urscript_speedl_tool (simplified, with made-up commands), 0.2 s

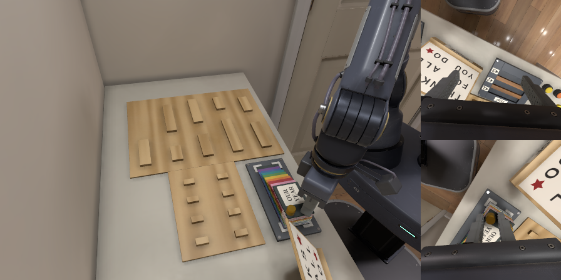R 213 482 315, 0 100 0, -60 0 -80, 24. L 307 355 60, 0 100 0, 56 0 -83, 110. Base. Camera 551, 2 70 71, 100 -3 0

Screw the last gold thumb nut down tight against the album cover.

right: speedl(in_tool([-0.002, -0.003, 0.003, 0.00, -0.02, -1.93]), a=5)
right: rq_move(200)
left: speedl(in_tool([0.000, 0.000, 0.000, 0.00, 0.00, 0.00]), a=5)
left: rq_move(0)
set_base([0.000, 0.000, 0.00])
